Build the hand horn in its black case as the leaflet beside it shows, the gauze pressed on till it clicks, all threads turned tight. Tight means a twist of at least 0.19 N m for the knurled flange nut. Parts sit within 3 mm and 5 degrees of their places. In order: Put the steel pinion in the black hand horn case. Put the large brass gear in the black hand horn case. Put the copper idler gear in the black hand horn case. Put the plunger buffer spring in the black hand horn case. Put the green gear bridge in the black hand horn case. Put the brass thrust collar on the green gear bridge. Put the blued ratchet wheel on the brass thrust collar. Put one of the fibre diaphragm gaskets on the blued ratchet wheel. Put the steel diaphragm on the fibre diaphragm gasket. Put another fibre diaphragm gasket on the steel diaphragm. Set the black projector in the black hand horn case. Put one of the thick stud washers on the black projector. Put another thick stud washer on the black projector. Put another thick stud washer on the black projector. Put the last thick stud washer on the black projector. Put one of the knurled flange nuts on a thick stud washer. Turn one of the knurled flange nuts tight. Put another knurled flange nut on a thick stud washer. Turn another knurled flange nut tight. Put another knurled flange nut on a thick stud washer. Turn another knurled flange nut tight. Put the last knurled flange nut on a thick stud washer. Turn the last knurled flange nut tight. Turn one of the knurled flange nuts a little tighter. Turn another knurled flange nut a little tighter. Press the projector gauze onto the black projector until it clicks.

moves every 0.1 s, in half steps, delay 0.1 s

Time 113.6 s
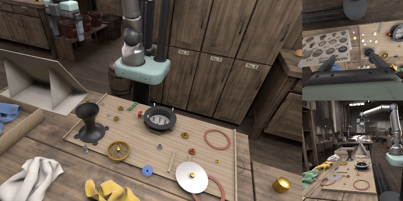C539 R424566427500600500594500465110e471498504

hold
R506502497
R515504494
R531506489
R546508483500500500460
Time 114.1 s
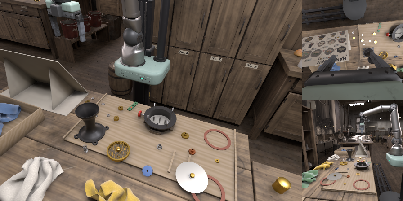C539 R428567426500600500593500464110e471498505

R563510474500500500460
R576514470500500500460
R590518464500500500460
R601518461500500500460
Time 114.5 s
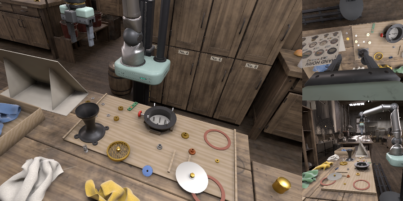C539 R444570419500600500593500464040e474498504

R607520458500498500487
R609520457
R607522458
R607522458
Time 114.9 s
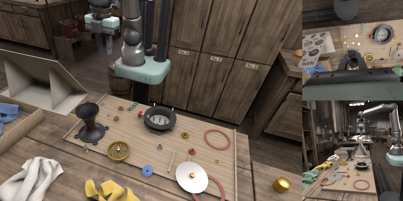C539 R468574410499600500594501465027e475499498

R607520458
R607520458
R607520460
R607520458
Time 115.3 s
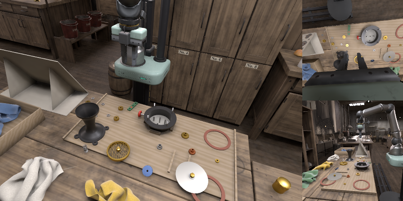C539 R489579402499600501594501465027e476501490

R601520461
R594518464
R580514470
R565512474
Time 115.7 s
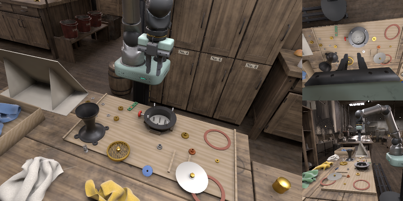C539 R511583393499600501594501465027e479505477

R546510481
R533508489
R517504493
R506500497
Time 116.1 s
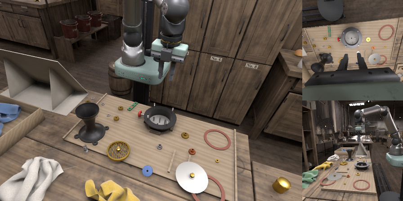C539 R521585390499600500594501465027e483509470

hold
hold
hold
R500496498500498500500
R499494494502494500500
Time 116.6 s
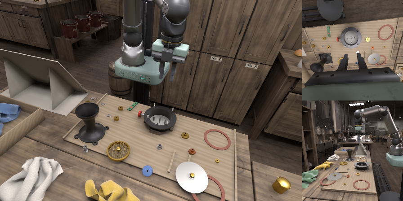C539 R521584389500600500594500465027e483509470

R499514482504486501500
R497544468509476503500
R497578456512466502500
R497600450514460502500
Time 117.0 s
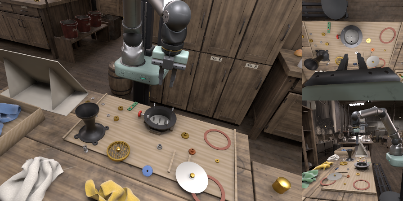C539 R520593383498600506599503483027e484517459

R496610448514458502500e500582409
R496612446514458502500
R496610446516458500500
R499608450516460498500
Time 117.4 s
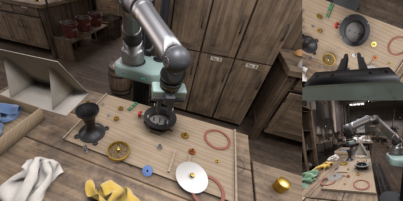C539 R519618371493598518599504516027e485537440

R497602456512466498500
R497590466510474499500
R499564480506484499500
R499540492502494500500
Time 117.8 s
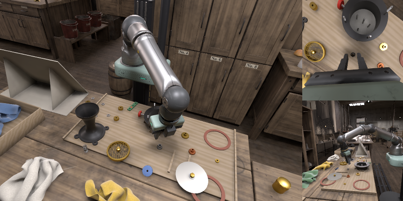C539 R519636364491597524594500535027e489554431

R500516498
hold
hold
hold
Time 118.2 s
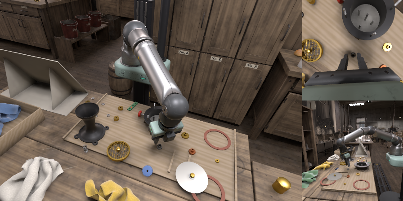C539 R519639363490597524593500537027e490559429

hold
R500506500
R500516502
R502526502
R502530502
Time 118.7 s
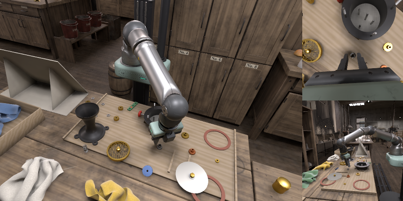C539 R519642363490597524593500536027e490560429

R500526500
R500518500
R500510500
hold
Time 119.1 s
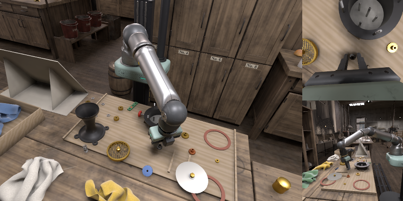C539 R519646363490597524593500536027e490561428

hold
R500500500500498500472
hold
R500500500500500500500
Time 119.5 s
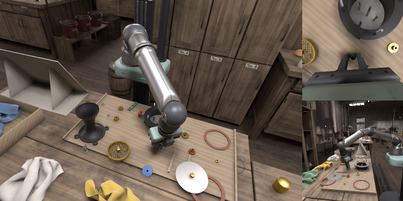C539 R519647363490597524593500537013e490562428

hold
hold
hold
R500484500
R500466502
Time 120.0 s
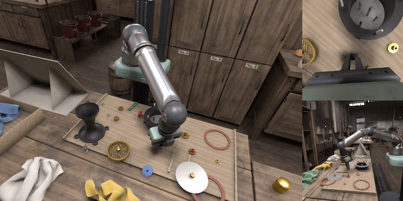C539 R519647364490597524593500537012e490562428

R501444510500498500500
R501430522500496500500
R505430546500492500500
R506440570500486500500e474414542
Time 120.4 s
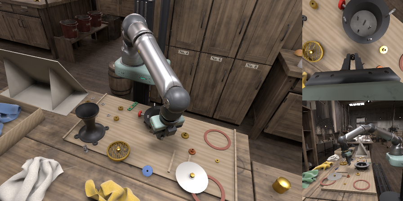C539 R519634367490597523592500539012e489553431

R509452588502482500500
R508464596502482500500
R505486588502484500500
R501508571502488500500
